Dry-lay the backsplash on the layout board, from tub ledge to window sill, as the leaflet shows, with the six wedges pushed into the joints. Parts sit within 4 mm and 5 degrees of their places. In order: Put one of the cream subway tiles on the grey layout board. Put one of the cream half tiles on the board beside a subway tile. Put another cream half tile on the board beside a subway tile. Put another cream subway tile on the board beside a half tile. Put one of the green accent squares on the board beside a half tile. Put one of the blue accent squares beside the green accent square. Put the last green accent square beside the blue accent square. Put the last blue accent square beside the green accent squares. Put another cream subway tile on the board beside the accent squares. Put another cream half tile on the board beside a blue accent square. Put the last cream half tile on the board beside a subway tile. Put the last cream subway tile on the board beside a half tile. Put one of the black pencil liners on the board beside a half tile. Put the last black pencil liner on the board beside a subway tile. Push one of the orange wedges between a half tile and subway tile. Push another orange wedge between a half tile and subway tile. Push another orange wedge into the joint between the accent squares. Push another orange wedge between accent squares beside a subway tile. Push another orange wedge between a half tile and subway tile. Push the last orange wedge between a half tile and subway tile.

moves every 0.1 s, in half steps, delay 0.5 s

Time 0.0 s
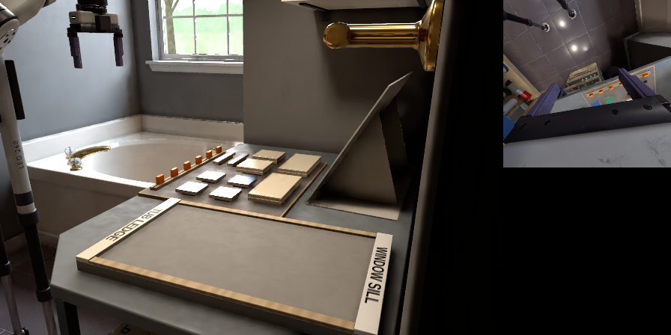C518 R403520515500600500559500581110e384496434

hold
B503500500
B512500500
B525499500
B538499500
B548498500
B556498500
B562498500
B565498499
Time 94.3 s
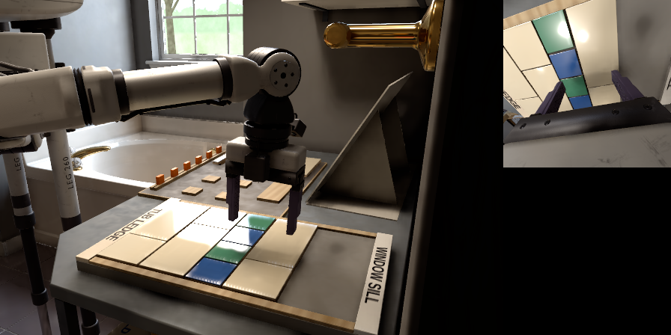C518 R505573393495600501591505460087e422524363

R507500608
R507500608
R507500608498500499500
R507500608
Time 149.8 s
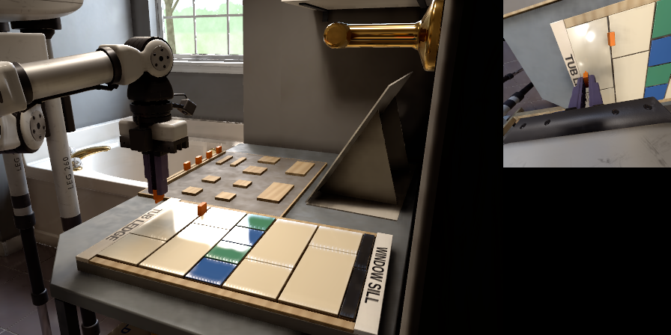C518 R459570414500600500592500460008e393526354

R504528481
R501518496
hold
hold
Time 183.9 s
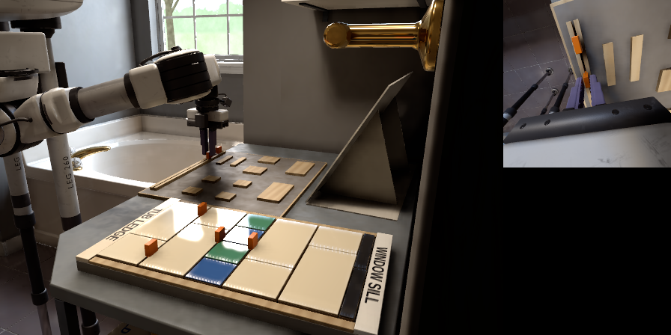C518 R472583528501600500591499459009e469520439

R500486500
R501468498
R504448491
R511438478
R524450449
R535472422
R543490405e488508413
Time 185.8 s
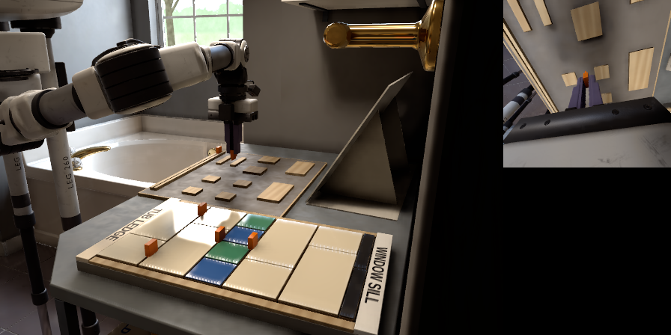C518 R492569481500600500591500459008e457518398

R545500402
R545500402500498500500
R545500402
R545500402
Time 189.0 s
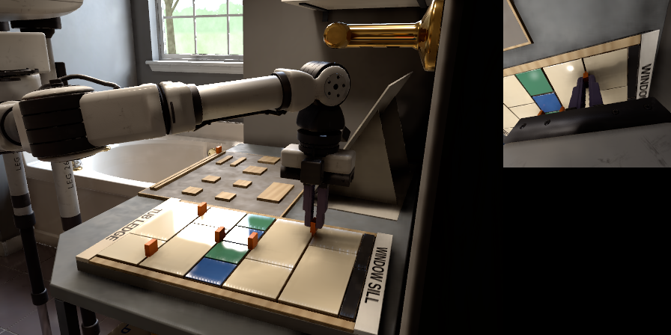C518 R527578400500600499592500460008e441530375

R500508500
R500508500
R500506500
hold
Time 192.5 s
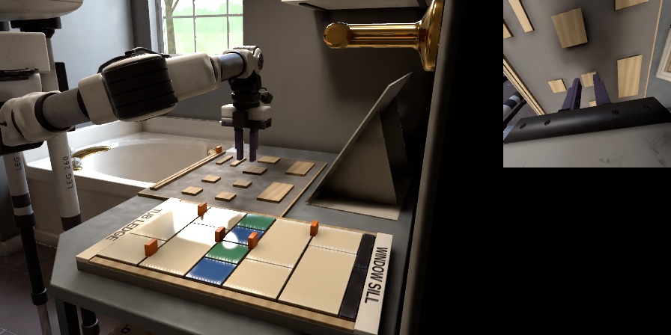C518 R497573487500600499592499460023e462520407

R463500601500500500500
R464500599
R466504593
R470506584
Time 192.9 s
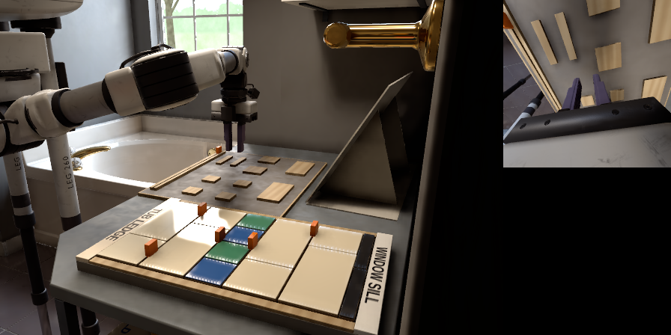C518 R491573506501600500591499459023e466520419

R477508560
R486510537
R494510515
hold
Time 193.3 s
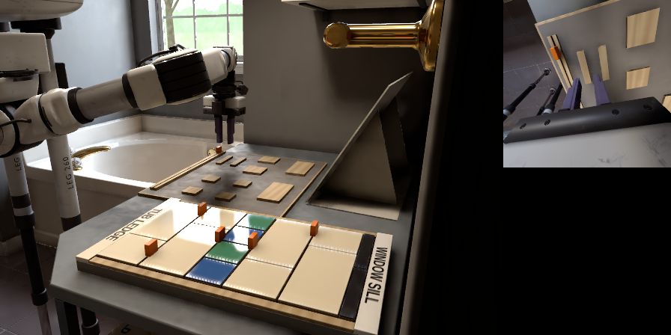C518 R483573528501600499591499459023e469520439

R500502500
hold
hold
hold
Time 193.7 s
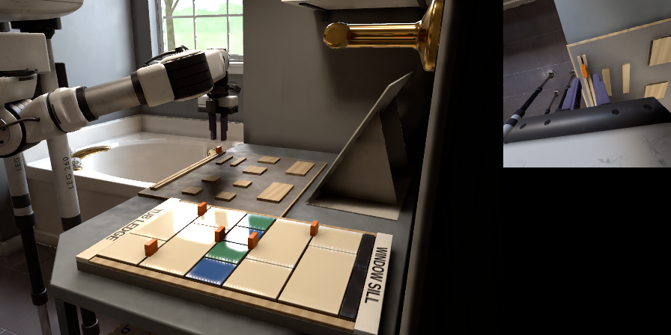C518 R478575541501600500591499459023e469521452

hold
R500510500
R499522502
R499530502
R499530502500500500490
R500522500
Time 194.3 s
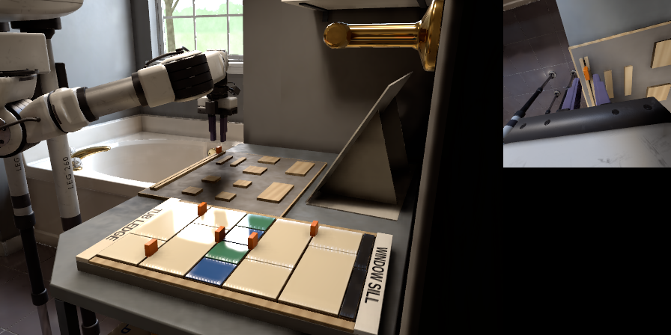C518 R478576542501600500591499459023e469521452

R500512500
hold
hold
R500500500500500500487
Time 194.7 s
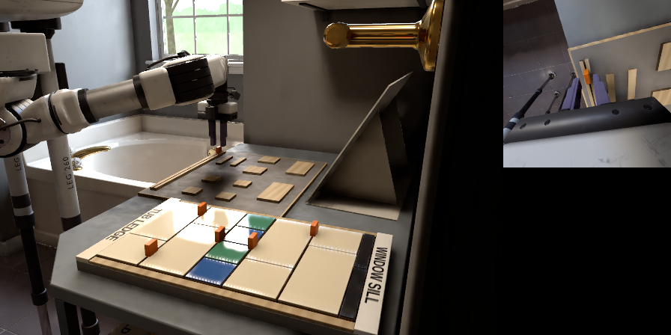C518 R478580542501600500591499459023e469523453

hold
hold
hold
hold
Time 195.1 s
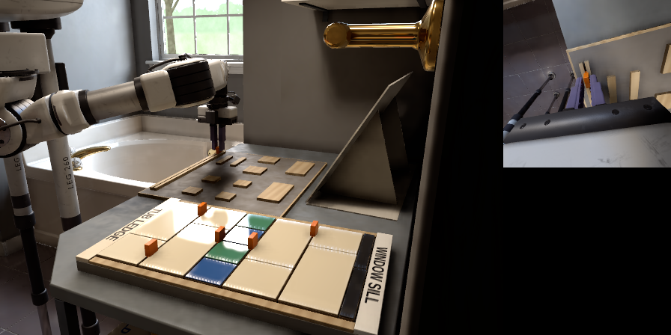C518 R478583542501600500591499459013e470524453

hold
R500484500
R501468498
R503446485
R508436469
R512452438
R518476409
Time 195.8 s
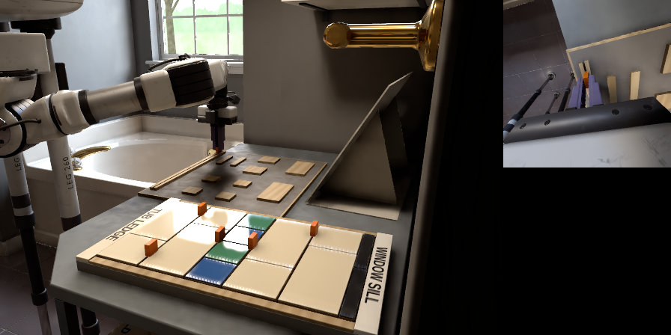C518 R478583542501600500591499459008e470524453

R522492393
R523496391
R521500390
R521500390
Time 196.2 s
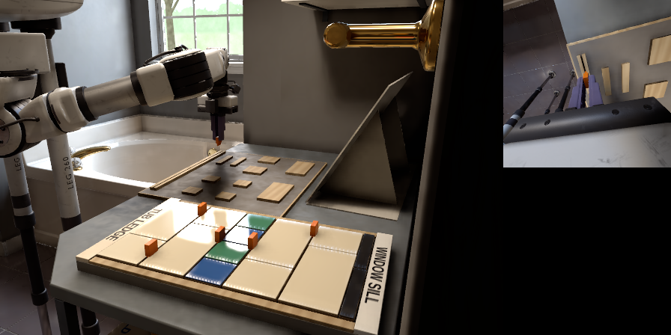C518 R478573539501600500591499459008e469519450

R523500391
R523500391
R521500390
R523500389e460516411
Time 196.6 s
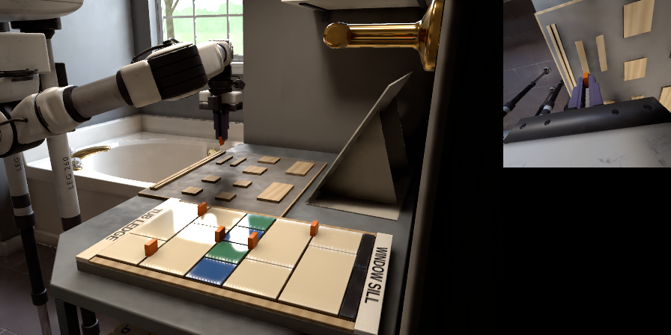C518 R482569518501600500591499459008e467517429

R523500389
R523500391
R523500391
R521500390
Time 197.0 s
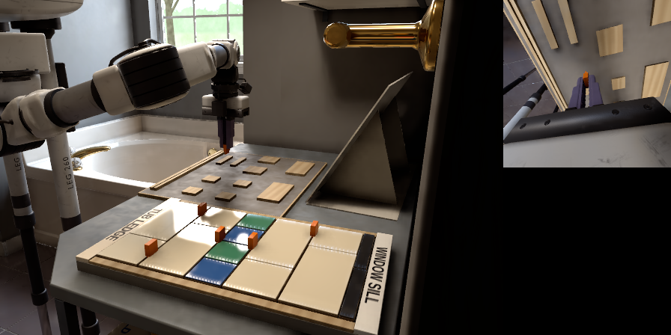C518 R487570495501600500591499459008e462518408

R521500390
R523500391500498500500
R523500391
R523500391
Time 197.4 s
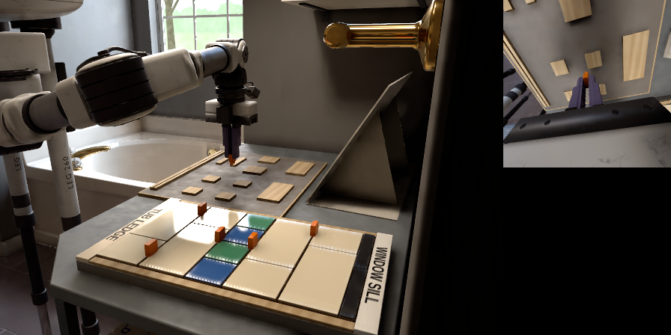C518 R491570471500600500591500459008e452521390

R521500390
R521500390
R523500391
R523500391
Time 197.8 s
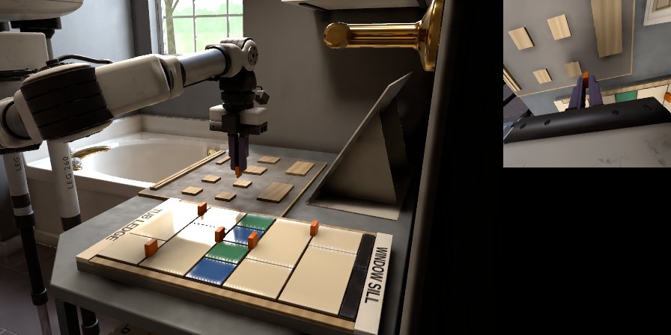C518 R496570447500600500591500460008e441524376

R523500391
R523502391e472484488
R523502391e473478490
R524500390
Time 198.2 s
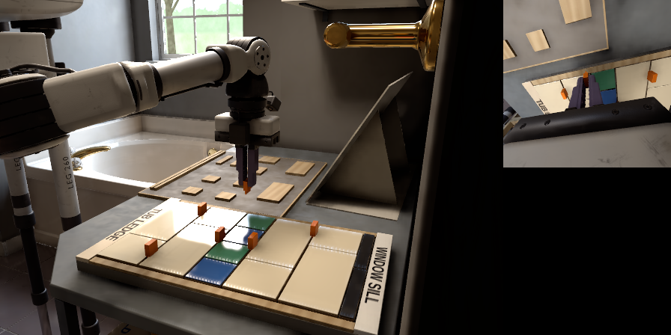C518 R500569423500600500592500460008e430526368

R523502391
R522506393
R521514402
R518524415
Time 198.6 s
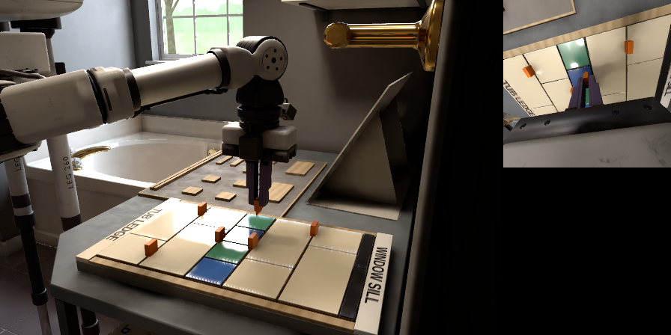C518 R505570400500600500592500460008e423526364

R511532446
R506530477
R502520494
hold
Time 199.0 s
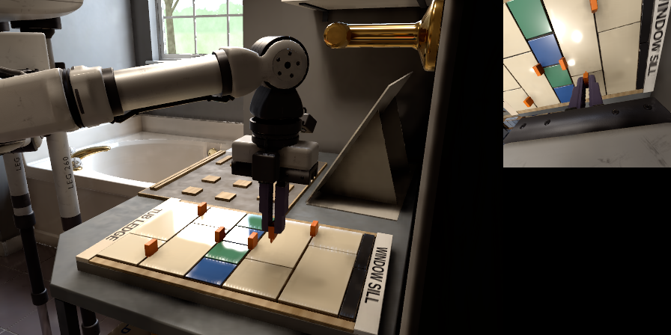C518 R509570376500600500592500460008e421526362

hold
hold
hold
hold
